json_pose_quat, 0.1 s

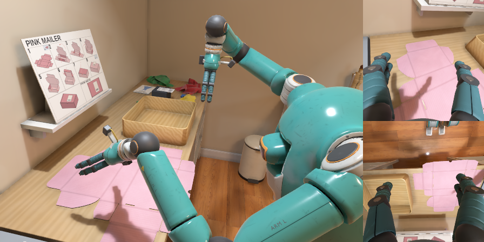R 388 -206 339, 0 0 -100, 0 100 0, 126, tips 0 -75 146, 12 74 147, -12 74 147. L 680 98 187, 74 -41 -54, -41 -90 13, 126, tips 0 75 145, 12 -74 147, -12 -74 147. Base. Camera 348 684 635, 13 -89 -44, -98 -18 7
{"right": {"position": [0.388, -0.206, 0.339], "rotation": [0.001, 0.000, 1.000, 0.000], "gripper": 0.126, "thumb": [0.000, -0.075, 0.146], "index": [0.012, 0.074, 0.147], "middle": [-0.012, 0.074, 0.147]}, "left": {"position": [0.680, 0.098, 0.187], "rotation": [0.155, 0.863, -0.156, 0.455], "gripper": 0.126, "thumb": [0.000, 0.075, 0.145], "index": [0.012, -0.074, 0.147], "middle": [-0.012, -0.074, 0.147]}, "base": [0.000, 0.000, 0.000]}

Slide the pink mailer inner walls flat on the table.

{"right": {"position": [0.388, -0.206, 0.338]}, "left": {"position": [0.664, 0.120, 0.169], "rotation": [0.139, 0.906, -0.133, 0.377]}}
